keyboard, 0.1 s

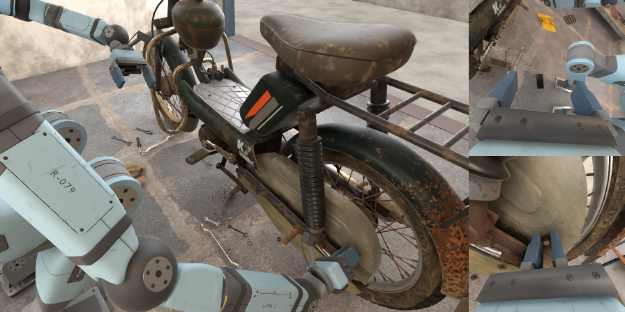R 282 661 398, 81 0 59, 35 -81 -48, 17. L -312 387 835, 43 57 -70, -66 -33 -68, 94. Camera 986, -1 64 77, 100 1 0

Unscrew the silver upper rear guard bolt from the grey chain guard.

-
